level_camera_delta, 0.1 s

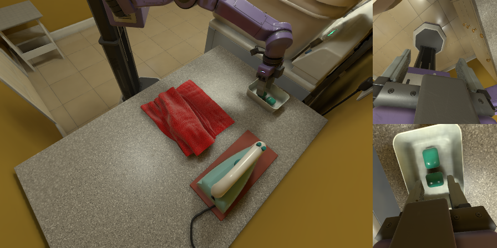R 355 541 483, 17 97 -19, -75 0 -66, 49. L 53 277 959, 0 100 0, -5 0 -100, 94. Camera 586, 5 87 49, 100 -5 0

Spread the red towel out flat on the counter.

R467453493504500503500 L499500501500500500500
